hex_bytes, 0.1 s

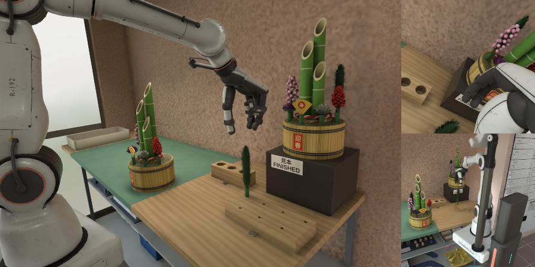R 124 168 763, -2 100 1, 83 1 55, 67, tips 21 22 177, 34 110 178, 9 111 178, -14 57 94, -30 56 84. Base. Camera 461, -2 23 97, 100 7 0

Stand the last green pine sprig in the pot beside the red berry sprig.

7EE80585D7F680381281E800800800800800800800800800800800800800800800800800800
